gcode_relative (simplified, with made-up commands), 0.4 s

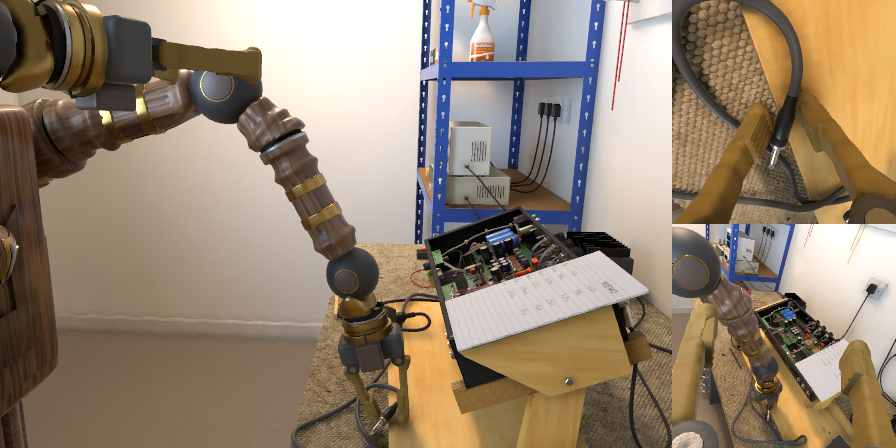R 392 39 497, 52 85 -7, 86 -52 1, 100. L 576 212 30, 26 -5 -96, 97 -1 26, 20. Camera 561 -491 478, -8 97 -24, 100 9 0

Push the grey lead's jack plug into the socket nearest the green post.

T2 G91 G1 X2.5 Y0.1 Z1.2 A0.0 B0.0 C0.0 S20.0
